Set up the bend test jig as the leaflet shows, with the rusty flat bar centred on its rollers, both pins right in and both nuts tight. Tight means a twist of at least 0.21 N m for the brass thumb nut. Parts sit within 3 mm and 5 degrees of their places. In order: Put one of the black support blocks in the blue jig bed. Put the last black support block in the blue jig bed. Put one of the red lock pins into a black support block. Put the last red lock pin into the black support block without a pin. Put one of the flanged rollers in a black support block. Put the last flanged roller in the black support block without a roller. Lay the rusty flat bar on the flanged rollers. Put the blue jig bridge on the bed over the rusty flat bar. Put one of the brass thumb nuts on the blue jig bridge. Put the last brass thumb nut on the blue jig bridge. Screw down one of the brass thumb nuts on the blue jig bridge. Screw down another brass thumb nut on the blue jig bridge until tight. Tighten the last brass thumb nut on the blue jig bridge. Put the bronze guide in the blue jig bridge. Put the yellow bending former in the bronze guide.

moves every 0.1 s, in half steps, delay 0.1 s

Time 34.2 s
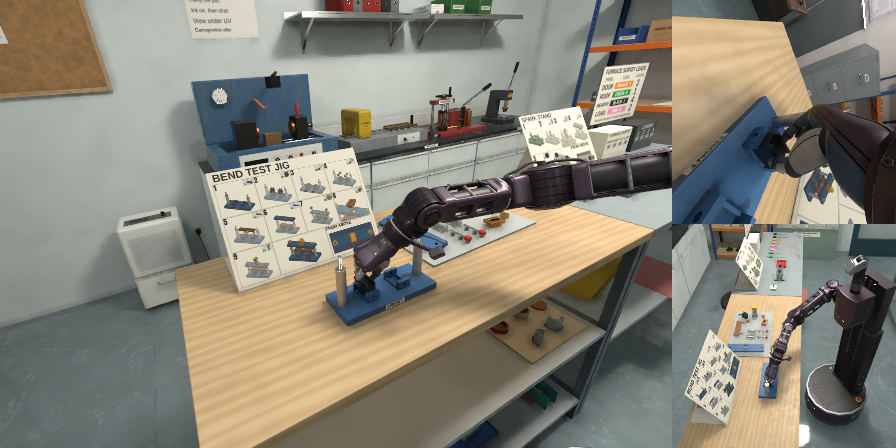C526 R510605394481591537412500452012t513523605i513557605m505538553r492536547l482535543e603561404

R502500498t500493500i500506500m500499502r500500501l500500501
R502496498i500506500m500500505r500499504l501498502
R502480498t500496500i500502500m500500505r500499503l500499504
R505460503m500500505r500499505l500499503e500474518
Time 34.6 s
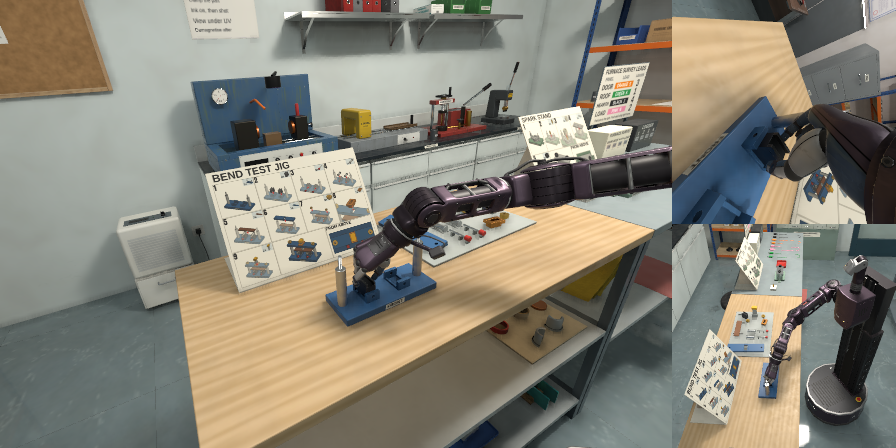C526 R510604394481591537412500452021t513517605i513563605m505537557r492535550l482533545e603560405

R518446519500502500500m500500504r500499504
R535442540500504500500i499499500m500499504r500499504l500500501
R554452563500508500500r500500502l500500501
R567466576500510500500l500500501
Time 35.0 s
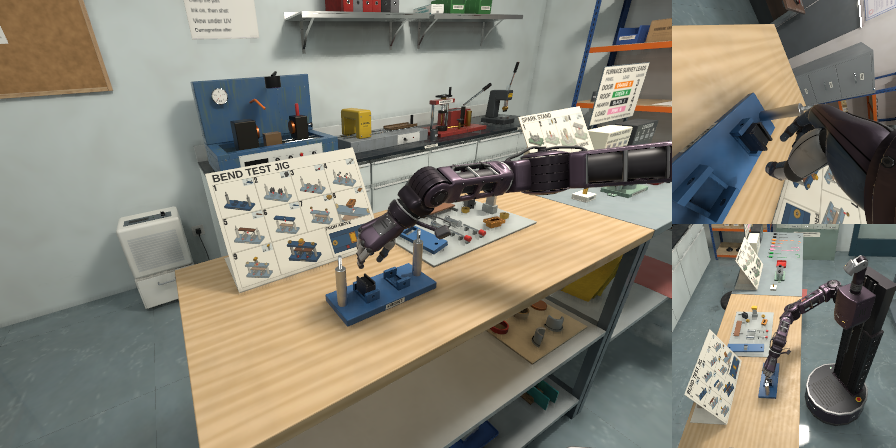C526 R515594401481591537411500455020t513516605i513562605m505536562r492534555l482533547e607556416

R574476583500510500500r500500501l500500501
R574482585500512498500l500500501
R575488587500512498500l501500502
R574494585500512498500
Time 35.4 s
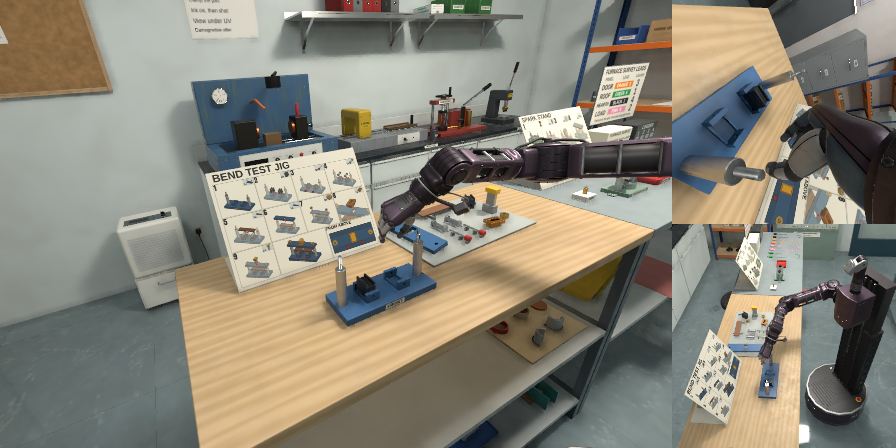C526 R530590418484591539408500462020t513516605i512562605m505536562r492534556l482533549e620556432

R575496587500512500500
R575498587500512500500
R575500587500512498500
R572498585500512498500
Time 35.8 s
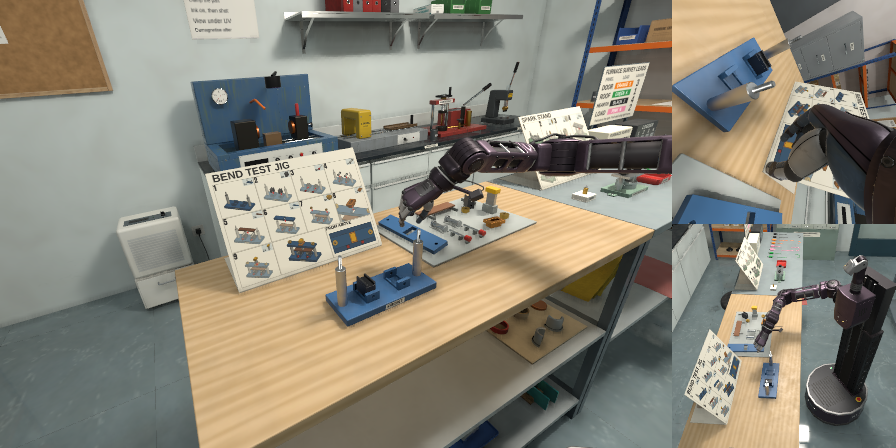C526 R545589435487591540405500469020t513516605i512562605m505536562r492534556l482533550e636557443

R572498585500512498500
R574498585500512500500
R575498587500512500500
R574500585500512500500
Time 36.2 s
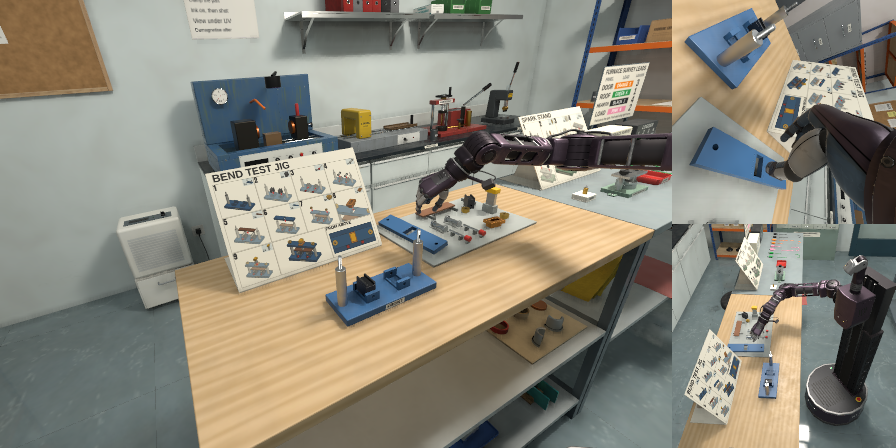C526 R560589453490591540403500477020t513516605i512562605m505536562r492534556l482533550e651556450

R572498585500512500500
R572498585500512500500
R575498587500512500500
R575498587500512500500
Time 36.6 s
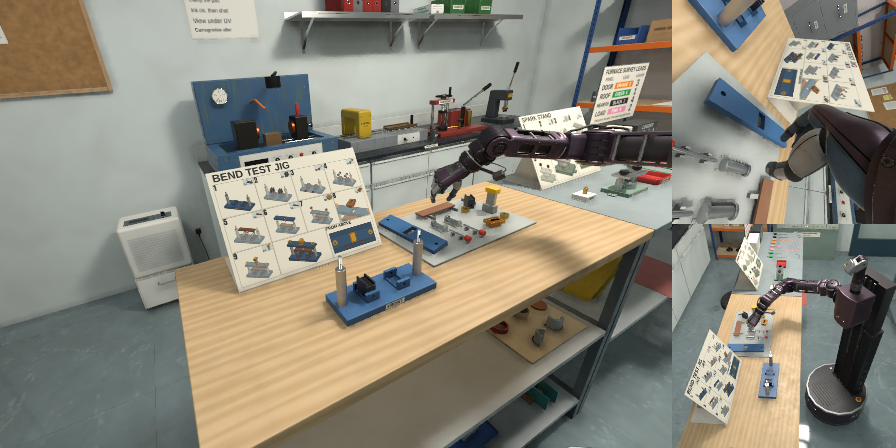C526 R574589470493591540401499485020t513516605i512562605m505536562r492534556l482533550e665555453

R575500587500512498500e560478506
R572502585500512498500e554478503
R572504585500512500500e549488500
R575506587500512500500e543492499
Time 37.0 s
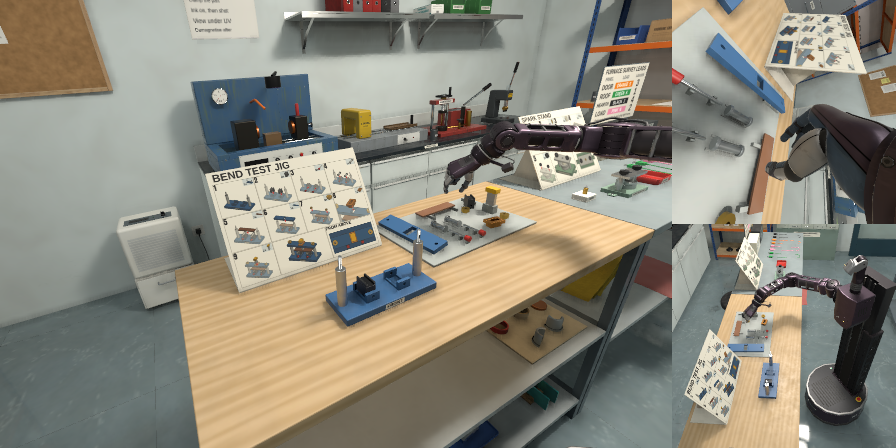C526 R589590488497591540400500493020t513516605i512562605m505536562r492534556l482533550e676551454

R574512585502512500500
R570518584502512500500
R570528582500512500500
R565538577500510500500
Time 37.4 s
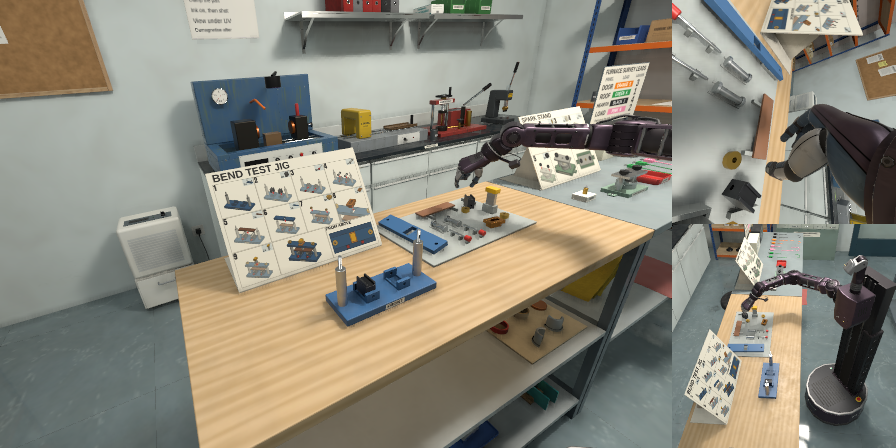C526 R603594505500591540400500501020t513516605i512562605m505536562r492534556l482533550e682551453

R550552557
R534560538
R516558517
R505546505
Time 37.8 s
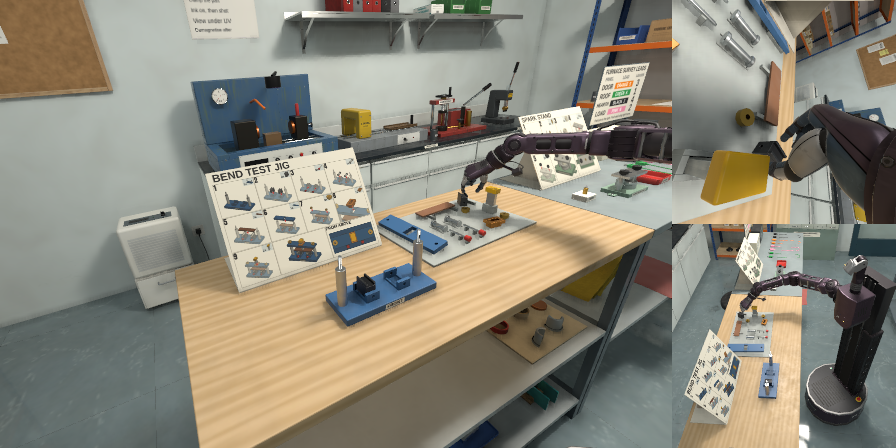C526 R611605514501591540400500503020t513516605i512562605m505536562r492534556l482533550e682555453

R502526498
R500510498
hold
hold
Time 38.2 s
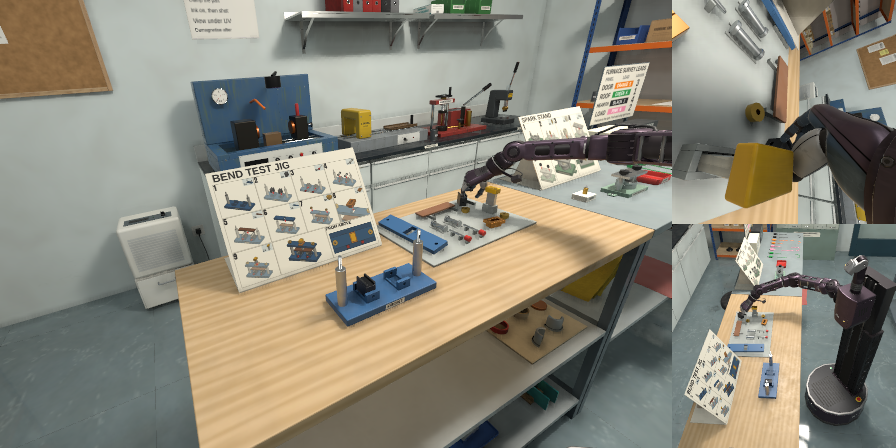C526 R611607514500591541400499503020t513516605i512562605m505536562r492534556l482533550e681556453

R500492500i501501501
R498478502500502498500
R489470517500506498500
R479474529500510498500
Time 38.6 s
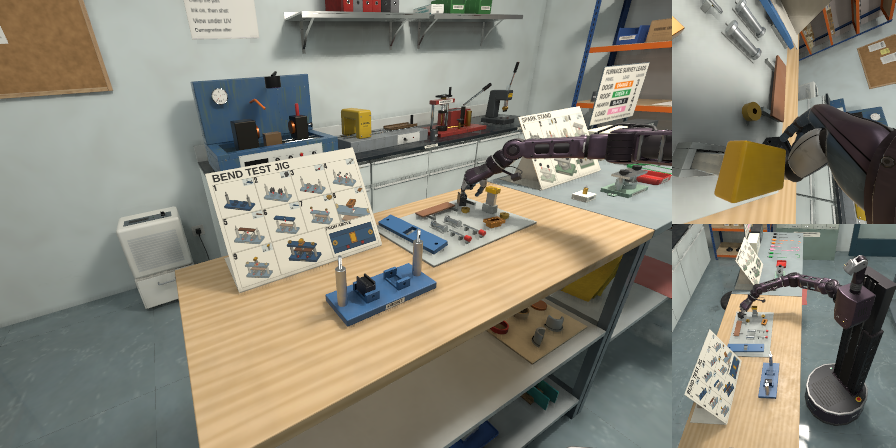C526 R611604515502591541400500505020t513516605i513562606m505536562r492534556l482533550e681555453

R476498531500512498500
R479520527500510498500
R489530515502506500500
R497528505
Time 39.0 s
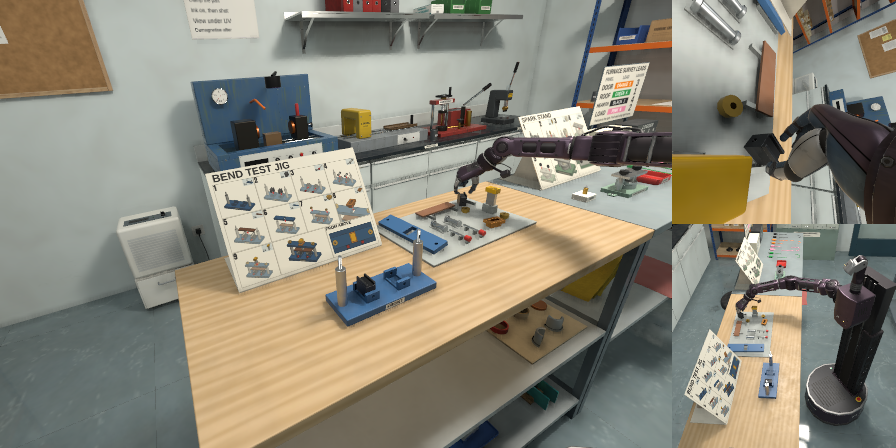C526 R607607521505592540401501511020t513516605i513563606m505536562r492534556l482533550e670557453

R502518498
hold
R499500496
hold
hold
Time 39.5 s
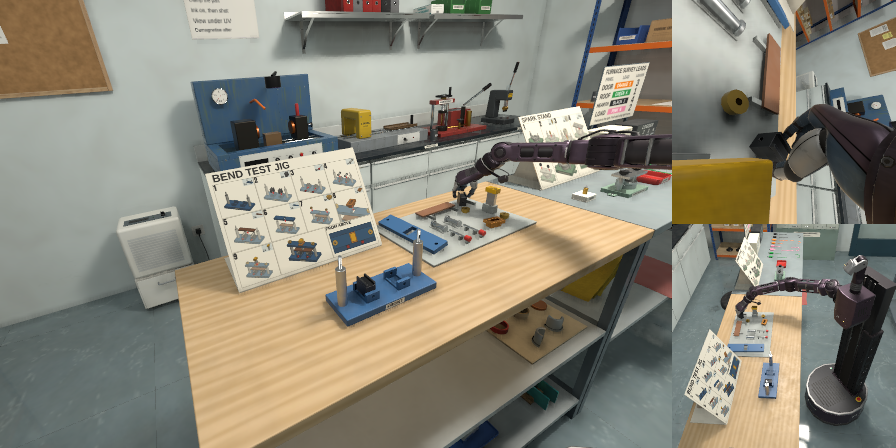C526 R607609521505591540401501511020t513516605i513563606m505536562r492534556l482533550e670559453

hold
hold
R499498494
hold
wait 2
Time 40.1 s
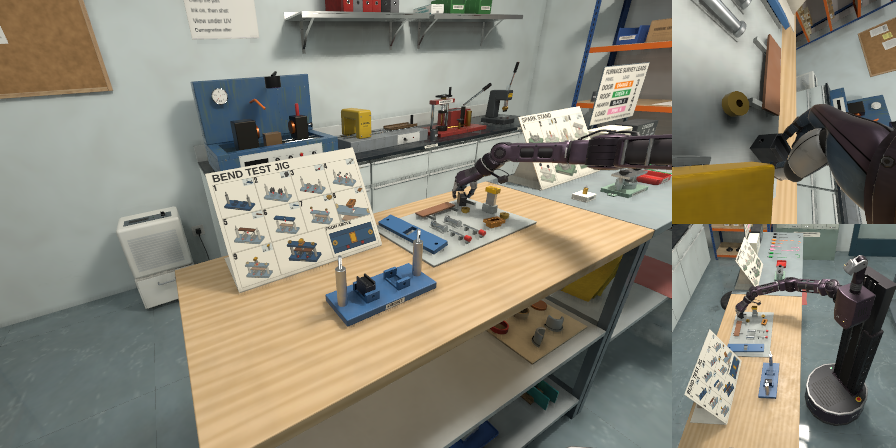C526 R606609521505591540401501511020t513516605i513563606m505536562r492534556l482533550e670559453

R502492498500502500500
R502488498500504500500t500506500i500493500
hold
Rt500506500i500492499
R500498498t500505499i500492499
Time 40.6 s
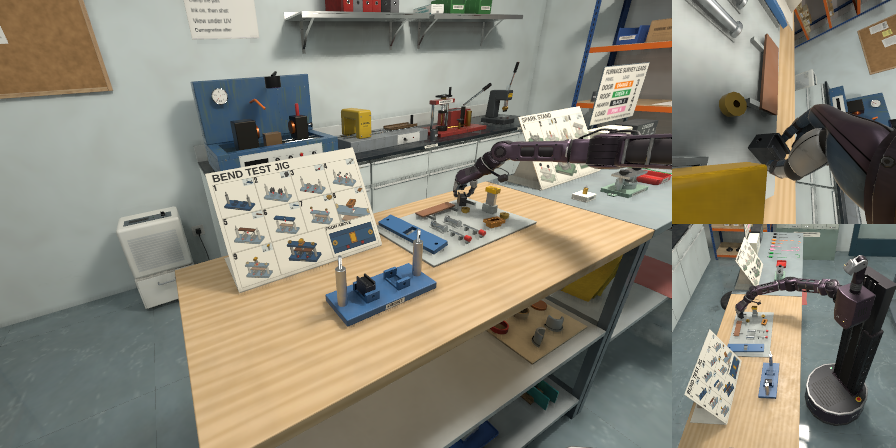C526 R607608521506591540401501513013t513521605i513557606m505536562r492534556l482533550e671558453

Rt500502500i500497500
Rt500505499i500494499r500500499
Rt500510497i501489496m500500498r500500498l500500498
Rt501515496i502485495m500500497r500500497
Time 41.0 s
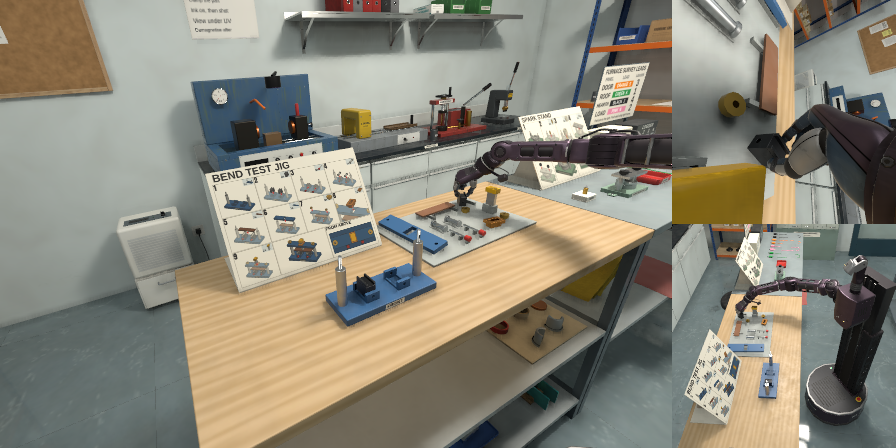C526 R607608521506591540401501513011t513522605i513555606m505536562r492534555l482533550e670558453

Rt501514496
Rt501515496m500500497r500500498l500500498
R499494496m500500497r500500498
R497480495r500500498l501500498
R492464489
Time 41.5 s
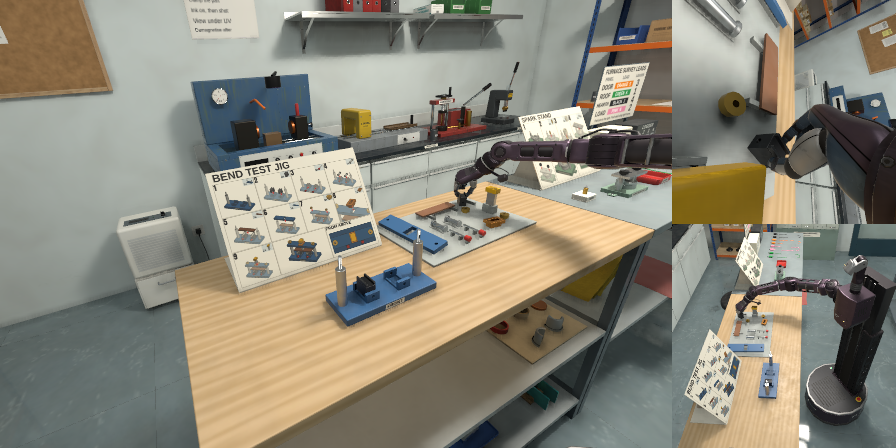C526 R606608521506591540401501513010t513522604i513554605m506536557r492534552l482533546e671558453

R476452472500498502500m500500497r500500498l500501498
R456452454500494500500
R436460437502490500500e492484502
R424468428502488500500m500501498r500501498l500500498e480488502
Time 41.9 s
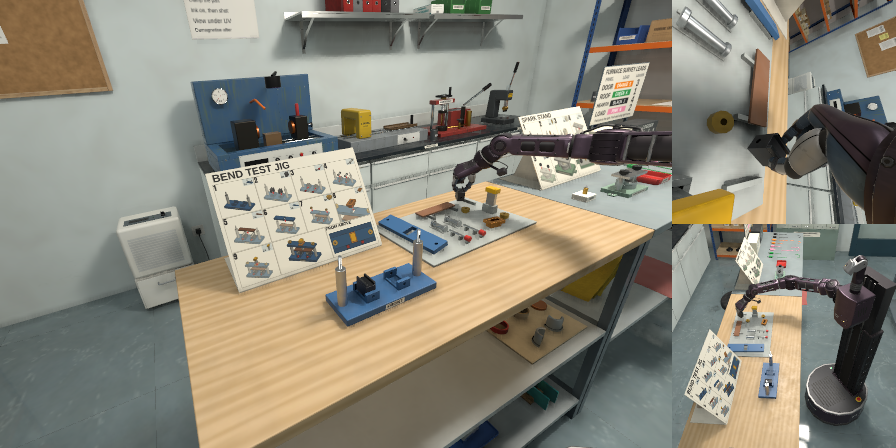C526 R600600516505591541401501511010t513523604i513554605m506536555r492534550l482534544e671555453

R419474423502486502500e477496499
R419478423502486502500e467500499
R419482421502486500500e460500496
R416484419502486500500t500514496r499501499l500501500e454504493
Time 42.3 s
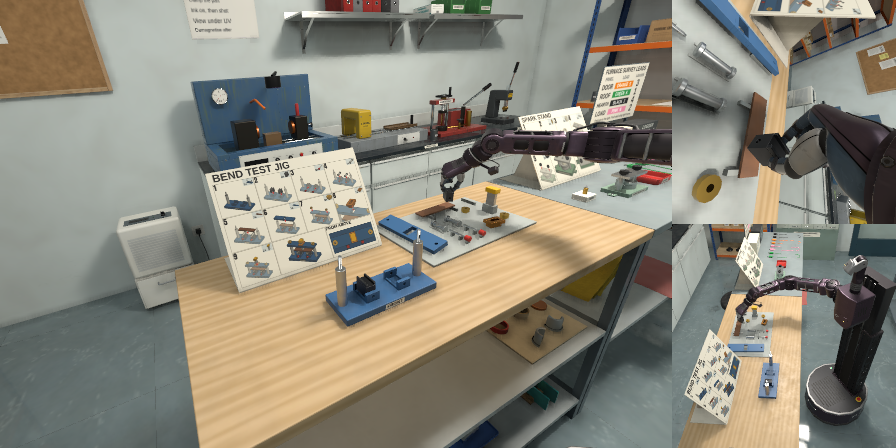C526 R584596501501591542400500502010t513523604i513554605m506537553r492534548l482534543e665554453

R416488419502484500500e447502492
R417488421504484501500
R419488421504486501500
R418488419502486502500
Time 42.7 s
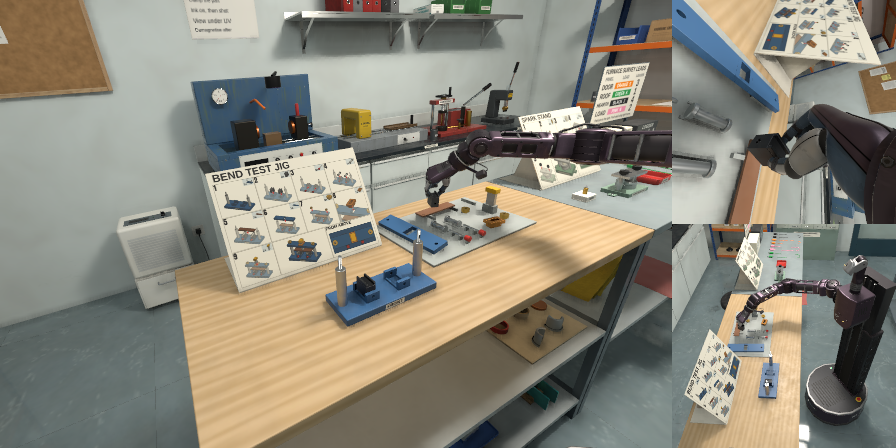C526 R567594486497590544400501491010t513523604i513554605m506537553r491535547l482535543e654555451

R420490418502486502500
R420490418502484502500
R424490416504484501500
R425488413504486501500
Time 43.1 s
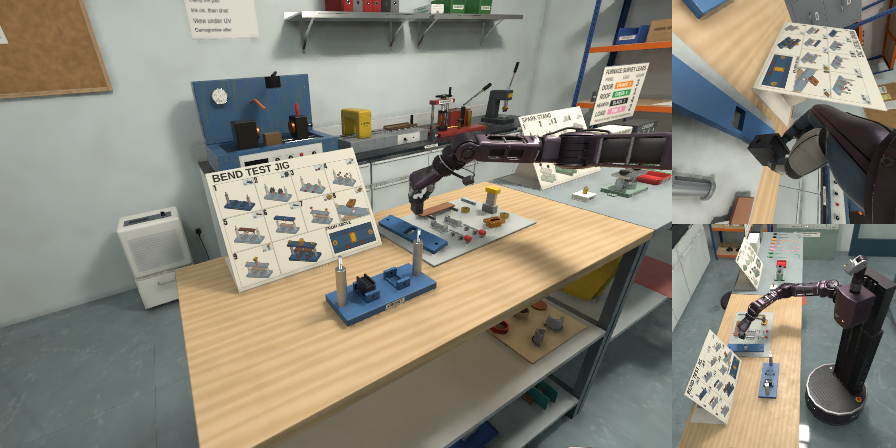C526 R551592471492589545402500481010t513523604i513554605m506537553r491535547l482535543e641555447

R428488408502486502500
R432488408502486502500e438494466
R438490405502486502500e444492465
R443488399502486502500
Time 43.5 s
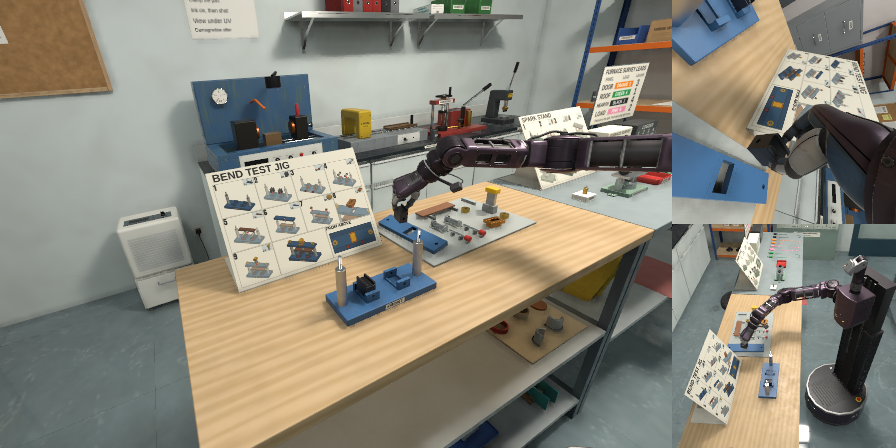C526 R536591454487588546404500472010t513523604i513554605m506537553r491535547l482535543e629555440

R454490395502484502500
R463490391504484501500
R479490388504486501500
R493490385502486502500
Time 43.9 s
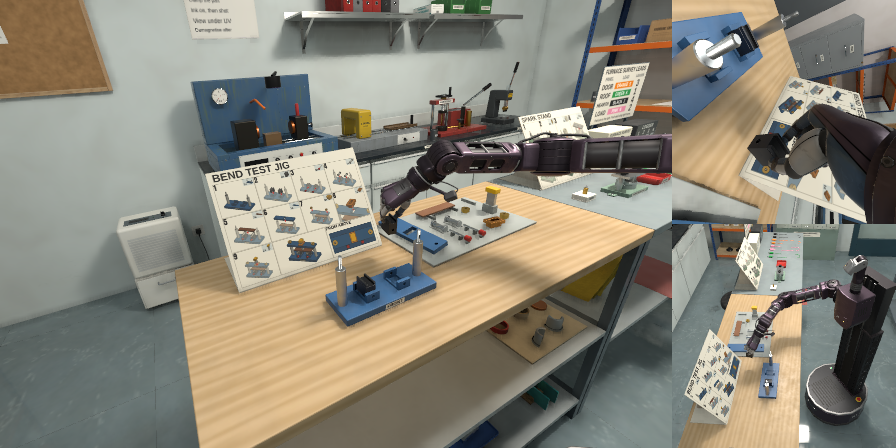C526 R527589433482587546407500462010t513523604i513554605m506537553r491535547l482535543e621555433

R505496387502486502500
R510504390502486502500e485504485
R509516404
R506526421500494500500
